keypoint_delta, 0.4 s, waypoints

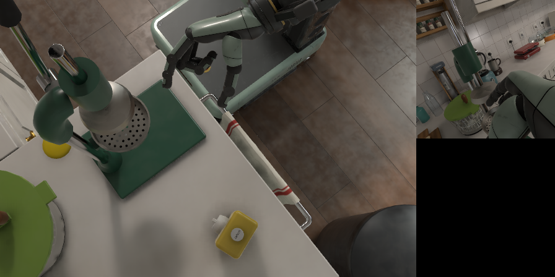R -24 617 200, -32 51 -80, -95 -10 31, 49, tips 15 3 125, 15 90 125, 6 44 74, -10 40 66. Camera 1835, -1 98 20, 100 1 0

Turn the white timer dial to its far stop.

R500562423534446479565396436t500506500i500493500m500500501r500500501
